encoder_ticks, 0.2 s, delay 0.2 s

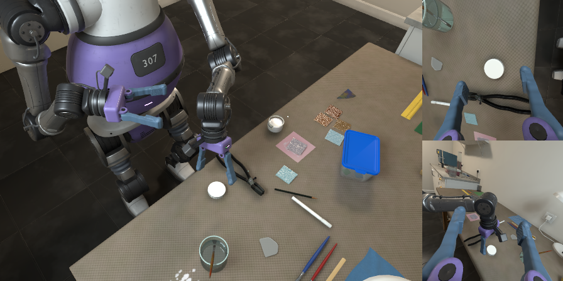R joints -6 15 0 144 -121 56 -26, 405 -126 293, 67 74 -7, 74 -67 1, 100. L joints 43 -5 -48 78 23 -91 151, 534 -60 74, 27 -18 -94, -95 -20 -24, 100. Torso joints 236. Camera 871 -386 797, -47 43 -78, 68 74 0
1975,2220,2045,3684,669,2685,1752,100,2533,1991,1497,2936,2315,1010,3769,100,236

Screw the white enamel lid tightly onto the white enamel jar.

1975,2220,2045,3684,670,2685,1751,100,2560,1961,1499,2860,2329,994,3756,82,236
